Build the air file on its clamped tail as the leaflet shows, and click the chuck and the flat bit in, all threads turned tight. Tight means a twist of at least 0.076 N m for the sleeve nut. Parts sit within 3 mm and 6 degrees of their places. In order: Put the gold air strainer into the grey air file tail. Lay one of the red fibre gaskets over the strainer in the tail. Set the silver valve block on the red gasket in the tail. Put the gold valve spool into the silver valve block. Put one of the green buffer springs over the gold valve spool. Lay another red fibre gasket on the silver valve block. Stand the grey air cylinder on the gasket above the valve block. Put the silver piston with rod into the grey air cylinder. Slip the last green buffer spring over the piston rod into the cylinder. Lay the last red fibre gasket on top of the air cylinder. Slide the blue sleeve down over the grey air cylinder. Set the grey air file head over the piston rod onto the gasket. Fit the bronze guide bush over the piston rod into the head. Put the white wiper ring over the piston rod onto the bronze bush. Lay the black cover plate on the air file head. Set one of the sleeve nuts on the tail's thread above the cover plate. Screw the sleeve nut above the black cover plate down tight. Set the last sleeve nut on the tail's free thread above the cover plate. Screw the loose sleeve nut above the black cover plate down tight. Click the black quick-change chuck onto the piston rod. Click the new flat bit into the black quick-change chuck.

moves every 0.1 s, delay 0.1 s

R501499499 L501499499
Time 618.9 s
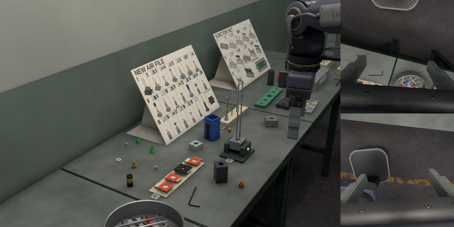C525 R614584544500600500539500592110e676521496 L563597449500600500461500408110e595521380

B502498500
B508492500
B516484500
B523476500
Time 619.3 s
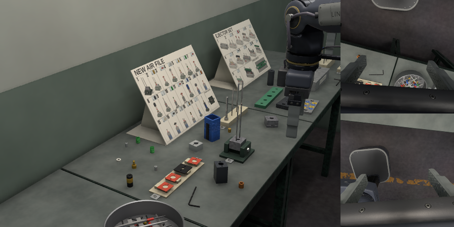C525 R613583546500600500539500592110e675521498 L562597452500600500461500408110e594521382

B530469500
B535463499
B539459499
B542456500
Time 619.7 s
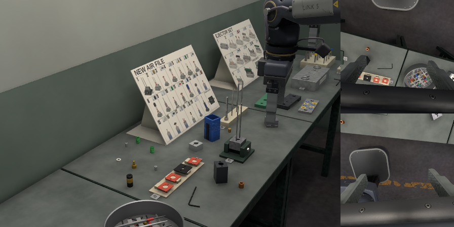C525 R605584565500600500539500592110e669521515 L555597471500600500461500408110e588521399

B545453500
B546452499
B545453499
B543455500
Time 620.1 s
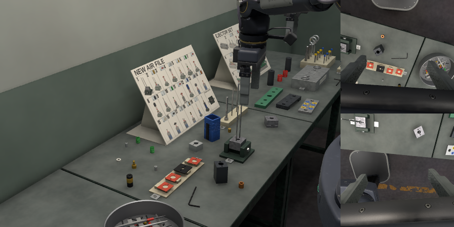C525 R596584592500600500539500592110e659521541 L545597498500600500461500408110e578521425

B539460500
B534465499
B528471499
B521478500
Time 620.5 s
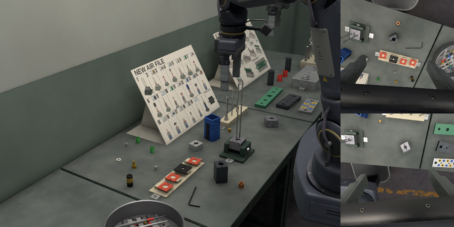C525 R587584615500600500540500592110e650521564 L536597520500600500461500408110e569521448

B514486500
B507493500
hold
hold
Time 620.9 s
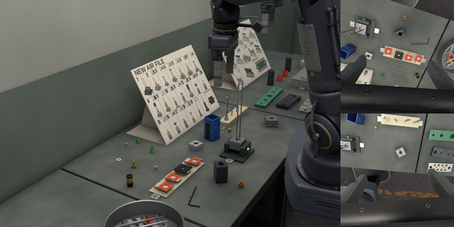C525 R585584621500600500540500592110e647521573 L534597527500600500461500408110e566521457

hold
hold
hold
hold
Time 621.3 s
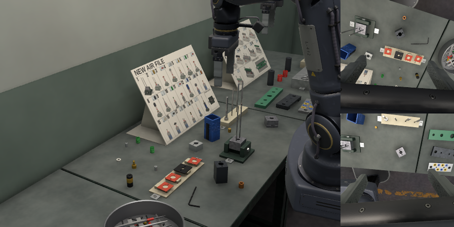C525 R585584621500600500539500592110e647521574 L534597527500600500461500408110e566521458

hold
R500505498500505499460 L491512496499502497460
R499511497499511497460 L481526494497505493460
R498516496498515496460 L473535493496506491460
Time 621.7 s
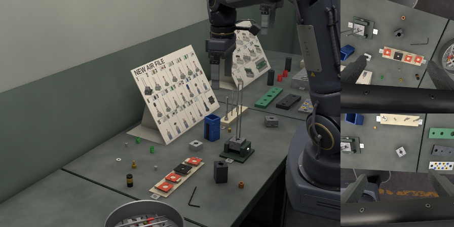C525 R585586621501600499544500590110e646521574 L531601526503600498459500409110e564521459

R498518496497517496500 L470539492496507490500
R498518495497517496500 L469541491496507490460
R498518495497517496460 L469540491495507491465
R498517495497517496460 L469540491494507491500
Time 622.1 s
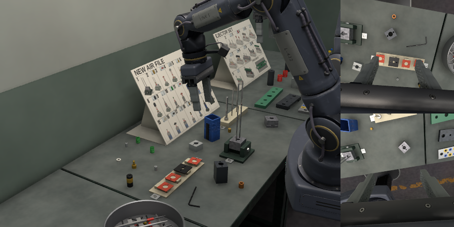C525 R583594619507600494566500576074e643522578 L517618524518598490449500414059e550528470

R498518495497517497460 L469540491494507491500
R497518495496517497460 L469540491494507491500
R497517494496517497460 L469539490494507491500
R497518494496518497500 L468541490494507491500
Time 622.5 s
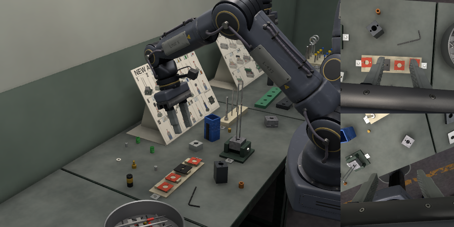C525 R581602618509599486583500556070e640523583 L503636521530593477440500420045e534542481

R497518495496518498460 L468540490493507491500
R497518495495518498500 L468540490493508492500
R497518495495518498500 L470540490493507493500
R497517495495517499500 L484534490495505495500
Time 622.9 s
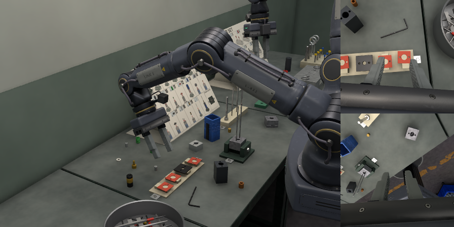C525 R580610616508597477595500531027e636524588 L489654517539585464432500427045e521566492

R496517495495517499500 L497528489
R496518494495517499500 L502515492499501500500
R496518494496517500500
R496518495496517500500
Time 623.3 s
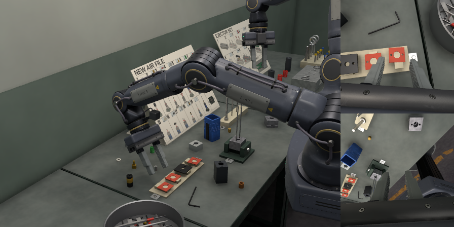C525 R577619614502595468600500505027e633526592 L486664514541582459429500429045e517579495

R495517496495517500500
R495517496495518501500
R495518495495518501500
R495517495495517501500
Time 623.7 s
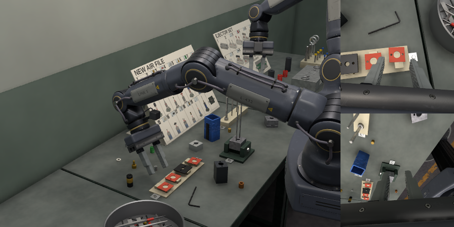C525 R575627613492592462598500478027e631528595 L486664514540582459429500430045e517579495

R495517496496517502500
R495517496496517502500
R495517496496517502500
R494518496496518503500
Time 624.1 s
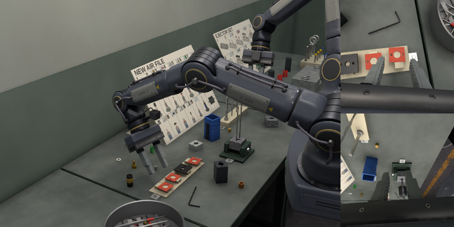C525 R572635611479589459589499454027e630530598 L486664514540582459429500430045e517579495

R494518496496518503500
R494517497496517503500
R494517497496517504500
R494517497497518504500
